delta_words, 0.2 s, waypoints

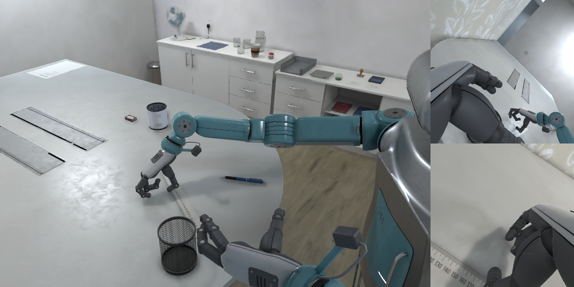R -170 637 771, 7 99 -12, -91 1 -41, 30, tips 16 16 107, 16 78 107, 6 44 74. L 38 374 393, -4 12 99, 99 -10 5, 96, tips 15 12 123, 21 -106 124, 4 -106 125. Camera 642, -1 51 86, 100 1 0

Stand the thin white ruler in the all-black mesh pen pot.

R right 22 up 21 near 4 tipaway 0 open 1t500500500i500500500m500500500 L right 1
